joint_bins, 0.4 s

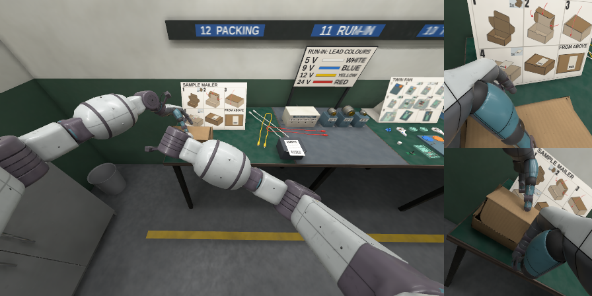R joints 68 8 -63 105 6 -100 65, 666 165 113, 9 0 -100, 100 -3 9, 0, tips 21 49 152, 25 66 155, 9 55 86. L joints 92 44 -77 74 93 -49 37, 872 192 129, -21 -57 -79, -97 2 25, 80, tips 25 15 151, 22 -115 155, 8 -54 93. Torso joints 483. Base. Head 0 46. Camera 192 -1 648, 70 0 -72, 0 -100 0

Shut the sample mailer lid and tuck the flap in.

128 128 128 128 128 128 128 0 128 128 128 128 128 128 128 128 128 128 128 128 128 128 128 129 111 134 120 128 128 128 128 128 128 128 128 128 128 128 128 128
